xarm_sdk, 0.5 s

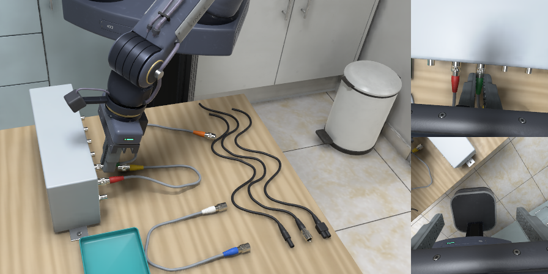R 435 -95 314, 0 0 -100, 0 -100 0, 110. L 617 94 55, 12 -20 -97, -83 -56 1, 10. Camera 1209 353 714, -73 -11 -67, -23 97 10
right.set_servo_cartesian([434.8, -94.6, 313.5, 179.9, 0.1, 0.0])
right.set_gripper_position(850)
left.set_servo_cartesian([616.8, 93.7, 55.1, 179.6, -13.4, -56.0])
left.set_gripper_position(79)

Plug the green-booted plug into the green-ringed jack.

right.set_servo_cartesian([435.3, -96.1, 313.4, 180.0, 0.1, 0.0])
left.set_servo_cartesian([617.7, 94.0, 55.1, 179.8, -14.8, -56.0])
left.set_gripper_position(0)
